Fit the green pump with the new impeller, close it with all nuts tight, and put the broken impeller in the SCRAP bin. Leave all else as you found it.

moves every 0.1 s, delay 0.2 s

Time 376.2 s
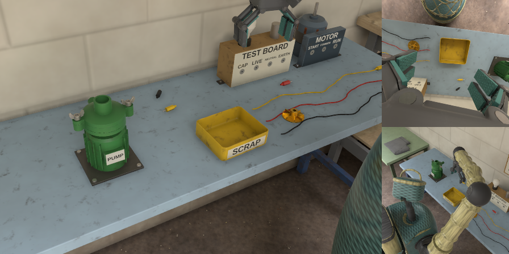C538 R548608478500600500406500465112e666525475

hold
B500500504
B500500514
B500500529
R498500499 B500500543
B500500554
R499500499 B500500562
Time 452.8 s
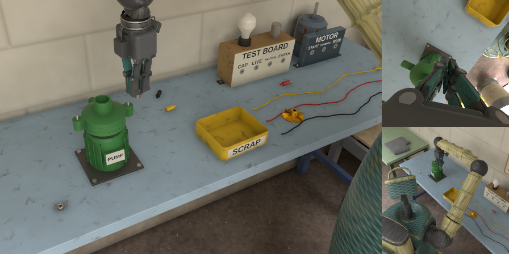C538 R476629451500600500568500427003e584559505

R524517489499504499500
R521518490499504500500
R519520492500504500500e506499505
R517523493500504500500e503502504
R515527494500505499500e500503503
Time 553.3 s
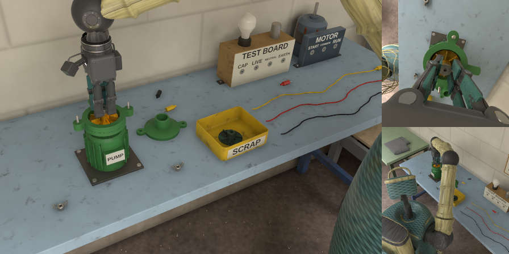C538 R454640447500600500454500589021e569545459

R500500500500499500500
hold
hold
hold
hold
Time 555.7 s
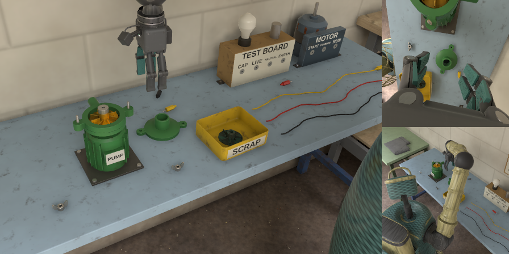C538 R481637476500600499462500593074e593533475

R508528509e493500491
R506530507500501500500
R505531505e489505495
R503530503500501500500e485504488
R501527500e486505490
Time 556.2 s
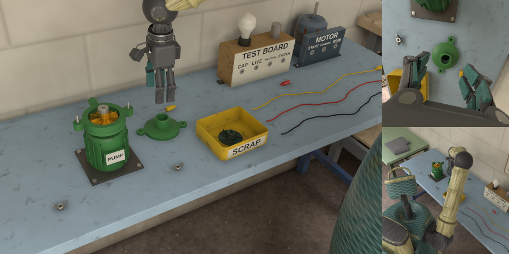C538 R486651481500600500464500593074e592534475

R500521500500501500500e490506497
R501515502500501500500e493505500
Re497502501
R500501499
hold
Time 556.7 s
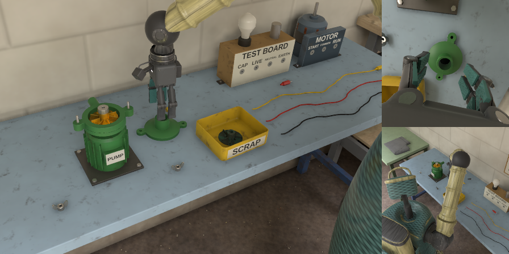C538 R487664483500600500466500594074e585537472

hold
R500508499500500500484
R500516498
R500518499
R500514500e491504494
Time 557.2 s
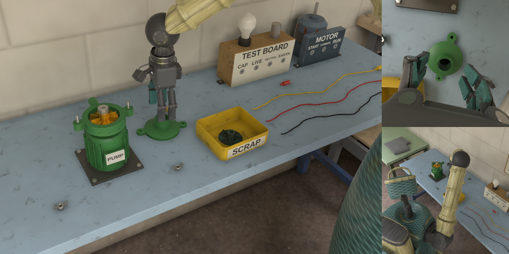C538 R487666482500600500466500594074e585537472

R500510500e492502490
R500506499e494501490
R500503500
hold
hold
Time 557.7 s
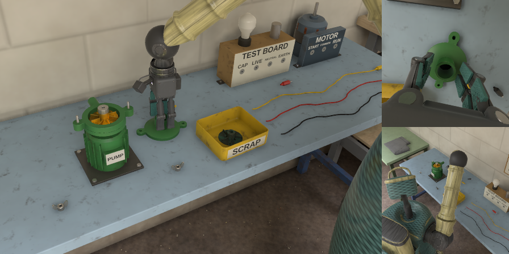C538 R487673482500600500466500594058e580539469

R500500499500500500472
hold
hold
hold
hold
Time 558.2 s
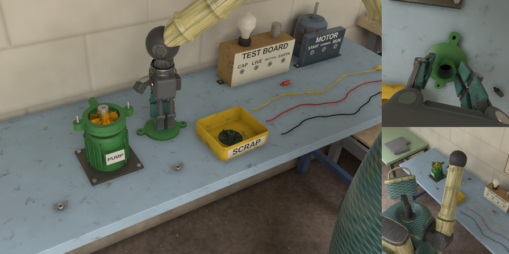C538 R487673482500600500466500594042e580539469

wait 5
R500485499
R500469499
R499453499e520484495
R499444499e522483495
R499442498e522483494
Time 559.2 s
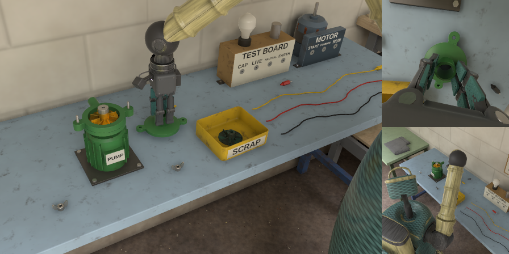C538 R487667482500600500466500594039e583537467

R498443497500499500500e520485494
R497448495500497500500e516489494
R495453494500497500500e512492495
R493462493500497501500e508494495
R492471491500497501500e502497495
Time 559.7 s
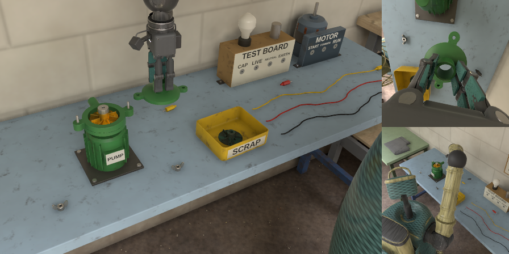C538 R486639481500600500464500593039e593529464

R489481486500498500500e496500493
R484489481500498500500e489503491
R476493473501496500500e481507487
R469493465501495500500e476511484
R465493461500495500500
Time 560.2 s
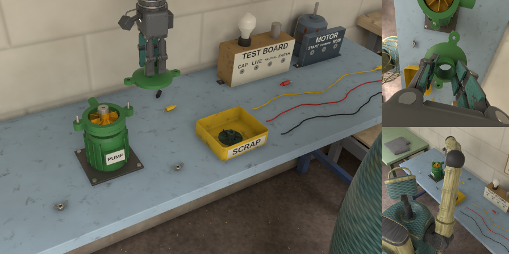C538 R480626474500600500460500592039e593528460

R465493461500496501500
R469494464500496501500
R473496468500497501500e477514487
R479502475499498500500e481513493
R485508484499498500500e485512502
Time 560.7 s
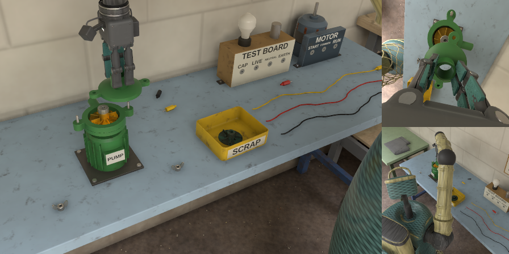C538 R462623455500600501452500588039e579535450

R492511491e491510511
R497511497500499501500e495506511
R500505500e499502505
Re500500501
hold
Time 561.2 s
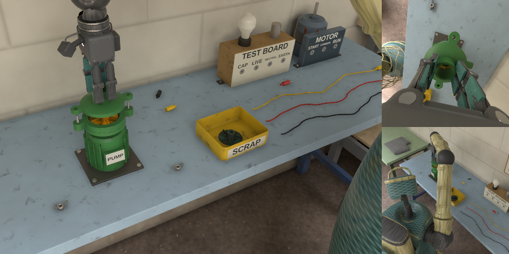C538 R454629447500600500449500586039e571541451

hold
hold
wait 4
R501499500
R501501500
R501502500
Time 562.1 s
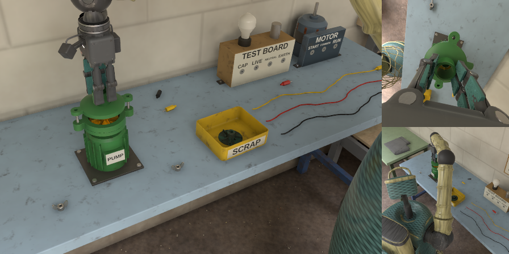C538 R454629447500600500449500586039e571541451

R501503500
R501503500
R500503500
R501504499
R501503499
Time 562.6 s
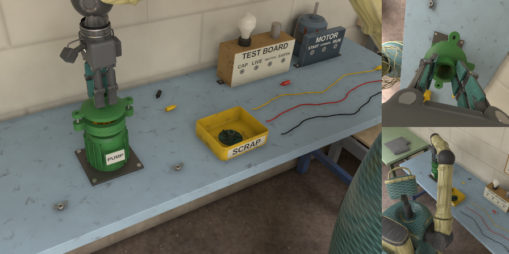C538 R454632447500600500449500586039e571541451

R501502500
R501503500
R500504499
R500503499
R501502499
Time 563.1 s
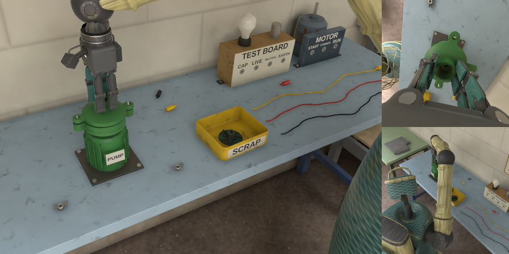C538 R454635447500600500449500586039e570542451

R501504500500501500500
R501505500
R500498500500500500500
hold
hold
hold
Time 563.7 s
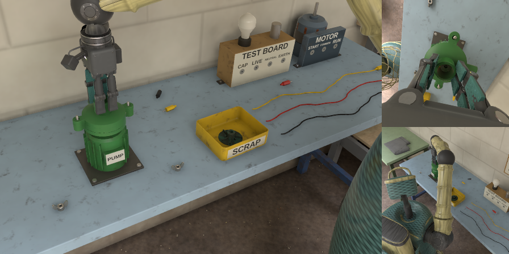C538 R454636447500600500449500586039e570542451

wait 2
R501500499501501500519
R501498499501501499500
R501488499
R500480500500499500491
R499479496500493500500
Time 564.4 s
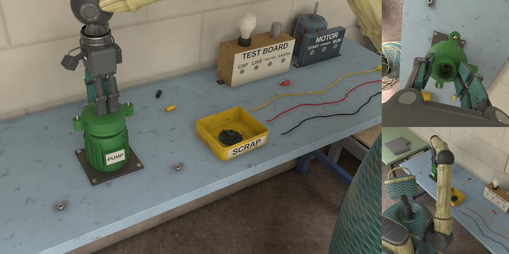C538 R454635447500600500450500586059e570542451

R496484490500487500500
R491491482500480500500e494506503
R488495475500473500500e489511503
R486499469500464500500e484515502
R484502465500457500500e481518502
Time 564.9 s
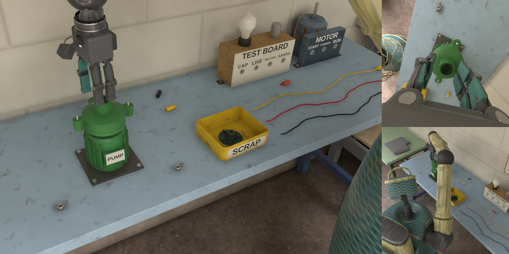C538 R452626442500600500434500575050e570542450

R484505465500454500500e480520501
R485506468500454500500e480521501
R488508472500458500500e482520501
R489509475500461500500e483519500
R490513478500462500500e484519500
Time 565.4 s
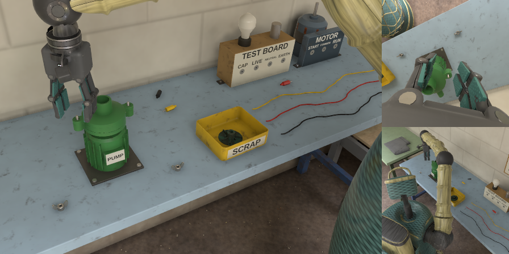C538 R444628425500600501400500506050e560552451

R491516479500462500500e485520501
R492519482500460500500e485521503
R492522484499459500500
R493526485499458500500
R494529487500458500500
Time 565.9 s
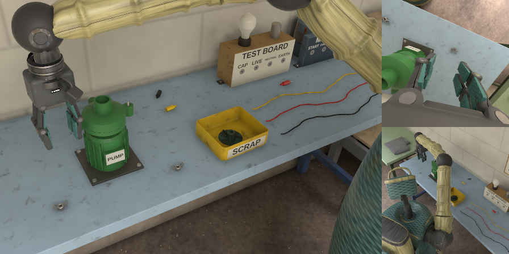C538 R438635412500600501423501436050e551563452

R496531489500458500500e486524508
R496533492500458500500e487526511
R497536495500458500500e488526511
R498537496500460500500e490525511
R499533497500467500500e492522509
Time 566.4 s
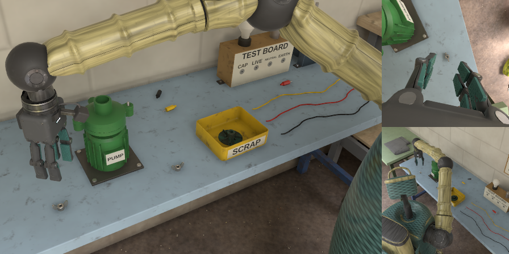C538 R435652406501600501493501400050e543576455

R500527499500476500500
R500519499500485500500
R500513499500493500500
R501507500
hold
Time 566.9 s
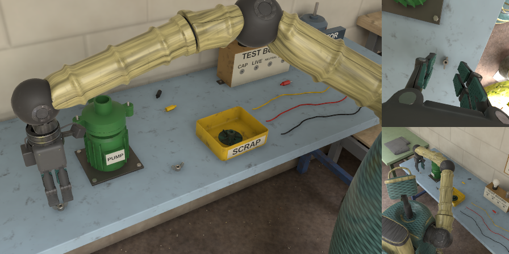C538 R434668405501600501546500411050e539587459

R500499500500500501500
hold
hold
hold
hold
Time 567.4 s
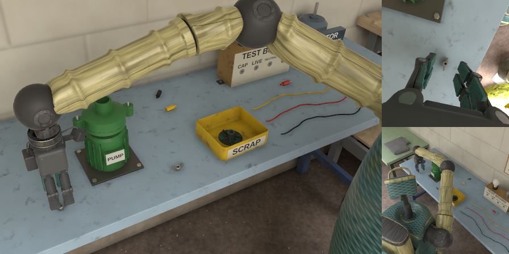C538 R434670404500600501548501412050e539587459

R500506500500500500470
R500513499500501500500
R500515499
R500512500
R500508501
R500506500
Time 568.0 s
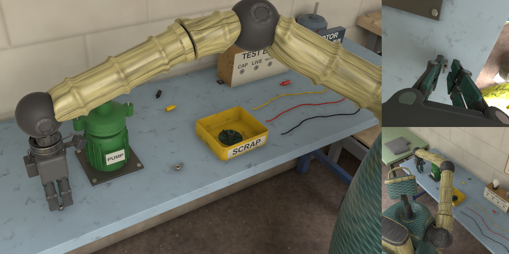C538 R434675404500600501547501412020e538589459

hold
hold
R500499500500500500480
Re499504503
hold
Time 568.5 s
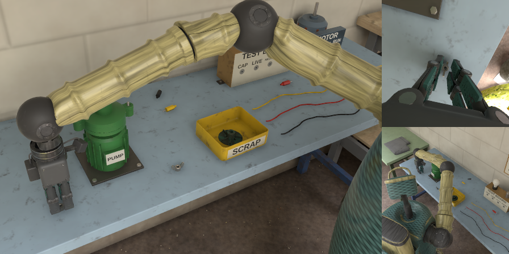C538 R434677404500600501547501412020e538590459

hold
hold
hold
R501485500500492500500
R501468500500482500500
R501454501500469500500
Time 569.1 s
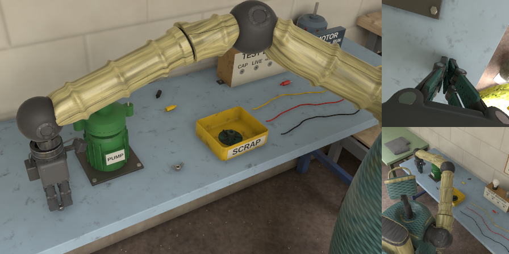C538 R434677404500600501547500412003e537591460

R500450501500457499500e505492504
R500451502500452499500e503495504
R500454503500451499500e503496503
R501457503500451500500e503496503
R501459503500451500500e502496501
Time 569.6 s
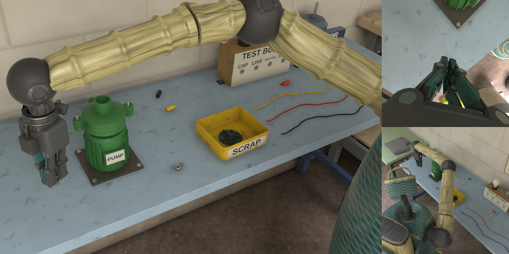C538 R434654405500600501590500457003e540586462

R501461505500451500500e501496500
R501462507500451499500e503496500
R502466509500455499500e502496500
R502472511500462500500e503496503
R502481514500469500500e503498507
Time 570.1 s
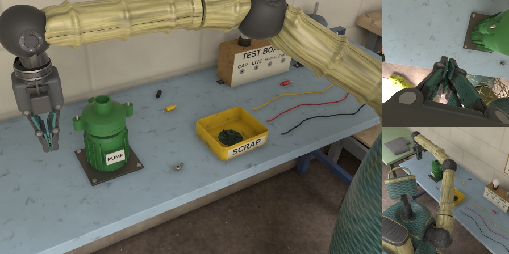C538 R435631407500600500588500547003e542583462

R503490517500473500500e503500512
R504500524500470500500e504504521
R505508531500463500500e505509529
R506512538500459499500e507512534
R507514542500458499500e509514537
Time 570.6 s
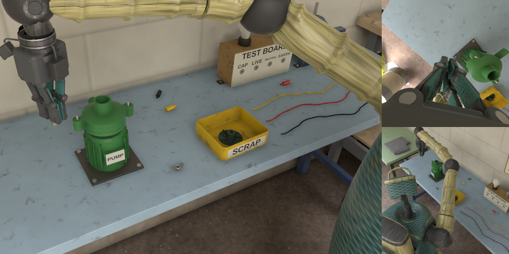C538 R436623416500600500543500590003e544583468

R507515537500464500500e508513533
R505514529500473500500e507512526
R503513517500482500500
R502511508500490500500
R501508503501495500500
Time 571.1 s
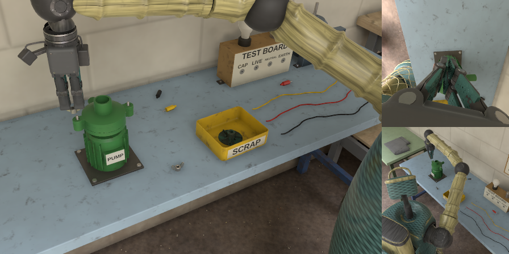C538 R440630436500600500476500597003e548590486

hold
hold
hold
R500503500
R500507500
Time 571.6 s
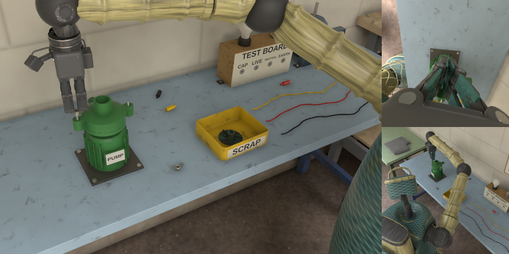C538 R440634438500600501466499594003e549591489

R500507500
R500505500500504499500
R500506500500522499500e500501499
R500506500500542500500e501497499
R500505500500551500500e502493498
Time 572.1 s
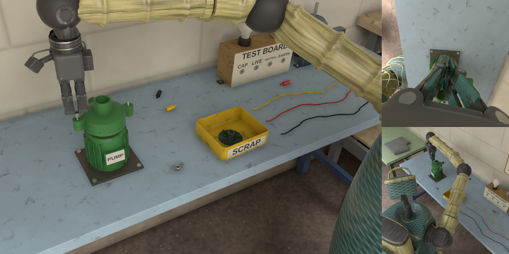C538 R440635438500600500473500596003e549592489

R501503500500553499500e503491497
R501501500500553500500
R501501500500553500500e503489496
R501501500500553500500
R501501500500553500500e503488495
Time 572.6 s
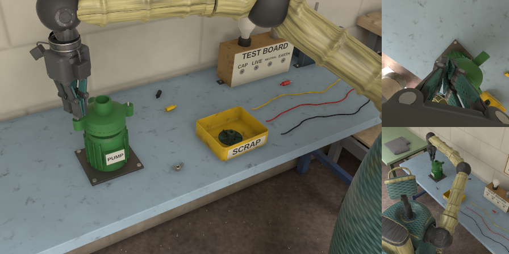C538 R440636438500600500563500578003e550587487

R501501499500553500500
R501501499500553500500e503488493
R501501499500553500500
R501501500500553499500e503488492
R501501500500553500500
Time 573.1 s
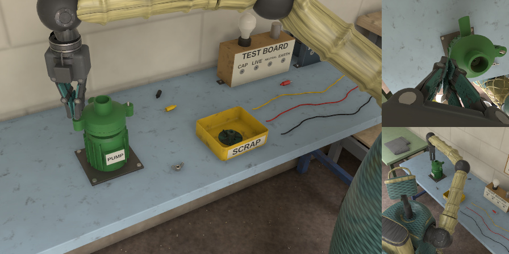C538 R440636438500600500599500489003e552581485

R501501500500553500500e504487491
R500500500500553500500
R500500500500553500500e504487490
R500500500500553500500
R500500500500554500500e505485487
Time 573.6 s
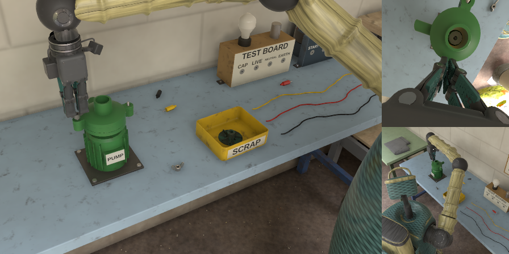C538 R440636438501600500544500410003e554573479

R500500500500555500500
R500500500501555500500e505485484
R500500500501555500500
R500500500501555500500e504486483
R500500500501555500500
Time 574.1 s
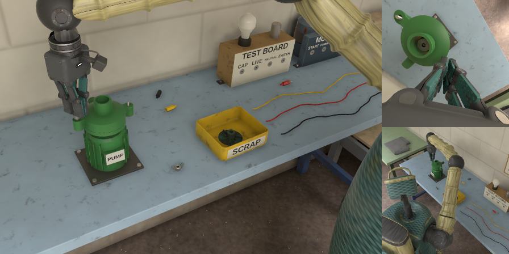C538 R440636438501600500445500416003e556566472

R500500501500555500500
R501500501501556500500e504487479
R501500501501555500500
R501500501500553500500
R501500500501549500500e502491478
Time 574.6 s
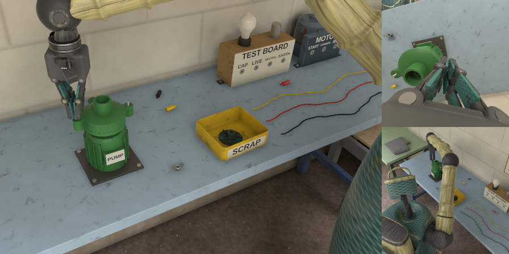C538 R440636438500600500400500506003e557558462

R501500500501545500500e501496488
R501500501500543500500e500498493
R501500501500542499500e500499495
R501500501500539499500e500499498
R501500501500524500500
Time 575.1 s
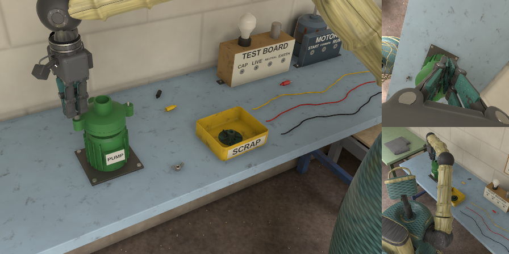C538 R440636439500600500442500581003e558555453

R501500500501509500500
hold
hold
R501499501500499499514
R501498501500498499500
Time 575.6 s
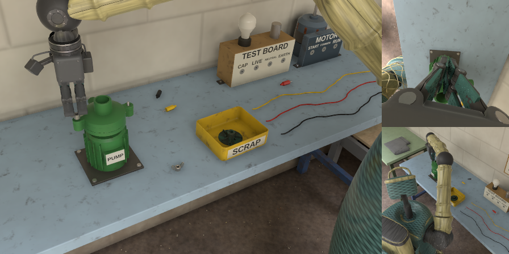C538 R440636439500600500469500595003e558554452

R501492500500491500500
R501486499500480500500e502501510
R501489499500464500500e500505517
R500497501500451500500e498509522
R500501501500445500500
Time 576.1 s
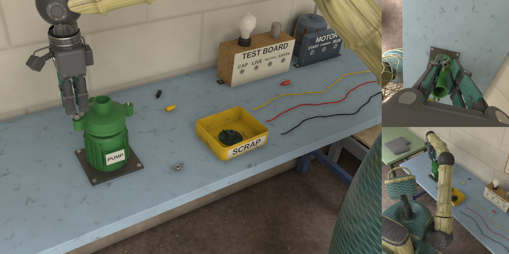C538 R441632439500600500449500586020e558554454

R500500500500444500500e497512522
R500500499500443500500
R500500500500443500500e496515521
R500500500500445500500
R500500500500446500500e495515518
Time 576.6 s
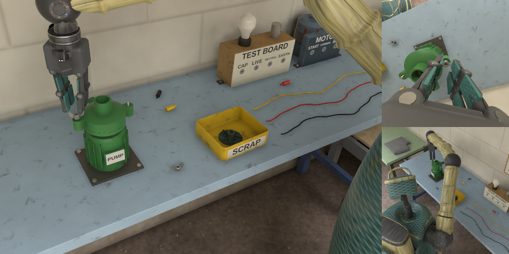C538 R440632439500600500400500498020e557560465

R500500500500447500500
R500501500500447499500e495515515
R500500500500446500500
R500500500500446500500e496515513
R501500500500446500500
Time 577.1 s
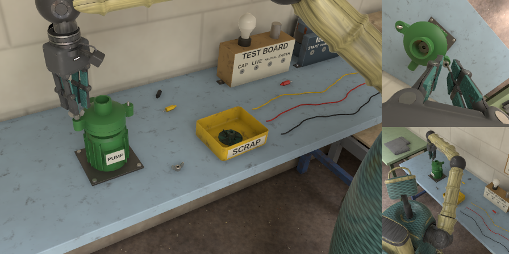C538 R440632439500600500450500413020e555568475

R500501500500446500500e496515511
R500500500500447500500
R500500500501447500500e496514509
R500500500501447500500
R500501500500448499500e496513507
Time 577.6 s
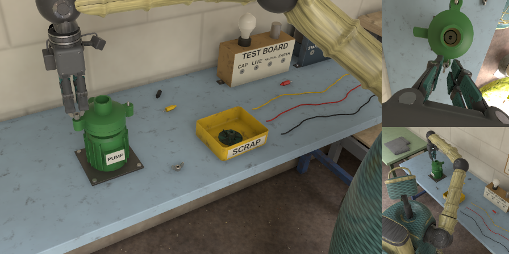C538 R440632439500600500548500412020e554575481

R500500500500448499500
R500500500500448500500e497513507
R501500499500449500500
R500501500500449500500e497512506
R500500500500449500500
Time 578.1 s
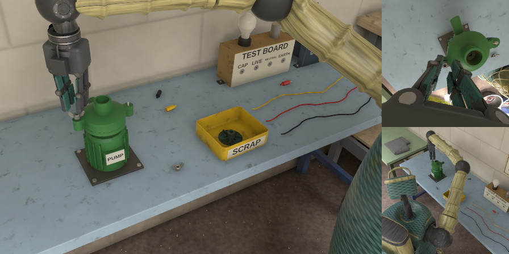C538 R441632439500600500600500492020e551582485

R500500500500449500500e497512505
R500499500500449500500
R500500500500449499500e497511503
R500500500500448500500
R500501500500448500500e497510503
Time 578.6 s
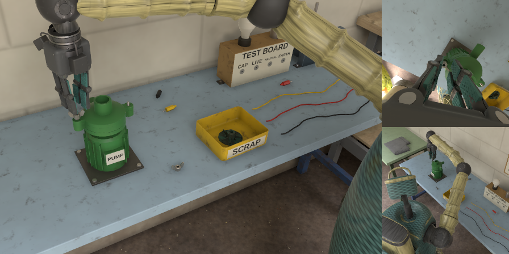C538 R440632439500600500563500578020e550588488

R501500500500449500500
R500503500500456500500e496510502
R500508500500471500500
R500513500500487500500
R500508500500496500500
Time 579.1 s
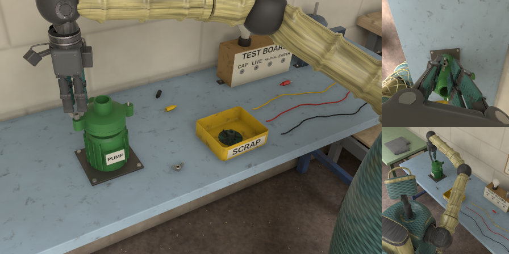C538 R440633439500600500479500598020e549593489

hold
hold
hold
R500501498500500500480
R500501497500503500500
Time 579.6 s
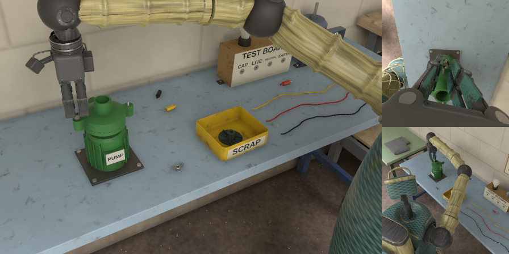C538 R440636439500600500472500596020e548595490

R500500497500521500500
R499500500500541500500
R500500500500550500500
R500500500500551500500e503488496
R500500500500551500500
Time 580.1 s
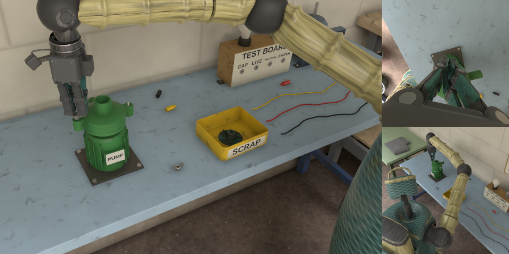C538 R441636438500600500512500599003e549593489

R500499500500551500500e502490496
R500499501500551500500
R500499501500551500500e502490496
R500499501500552500500
R500499501500552500500e503488494
